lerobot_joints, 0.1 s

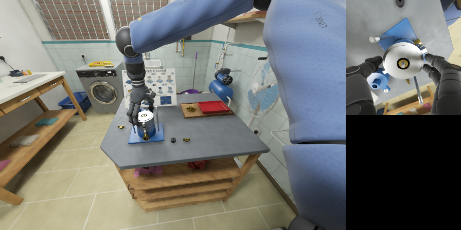R joints 130 16 -115 110 -64 31 41, 670 33 133, 0 0 -100, -78 63 0, 107, tips 0 -66 177, 15 64 178, -15 64 178. Torso joints 495. Base. Head -12 36. Camera 142 -21 506, 79 -16 -58, -20 -98 0
{"j1.pos": 129.7, "j2.pos": 15.9, "j3.pos": -115.5, "j4.pos": 109.9, "j5.pos": -64.3, "j6.pos": 30.8, "j7.pos": 41.5, "grip.pos": 70, "thumb_x.pos": 0.0, "thumb_y.pos": -65.6, "thumb_z.pos": 176.6, "index_x.pos": 15.2, "index_y.pos": 63.8, "index_z.pos": 178.5, "middle_x.pos": -15.2, "middle_y.pos": 63.9, "middle_z.pos": 178.2, "t1.pos": 494.5, "forward.pos": 0.0, "left.pos": 0.0, "turn_left.pos": 0.0, "pan.pos": -11.5, "tilt.pos": 35.5}

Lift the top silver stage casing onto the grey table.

{"j1.pos": 129.7, "j2.pos": 15.9, "j3.pos": -115.4, "j4.pos": 109.9, "j5.pos": -64.3, "j6.pos": 30.8, "j7.pos": 41.6, "grip.pos": 69, "thumb_x.pos": 0.0, "thumb_y.pos": -62.6, "thumb_z.pos": 176.6, "index_x.pos": 15.2, "index_y.pos": 62.0, "index_z.pos": 178.4, "middle_x.pos": -15.2, "middle_y.pos": 61.6, "middle_z.pos": 178.2, "t1.pos": 494.5, "forward.pos": 0.0, "left.pos": 0.0, "turn_left.pos": 0.0, "pan.pos": -11.4, "tilt.pos": 35.5}
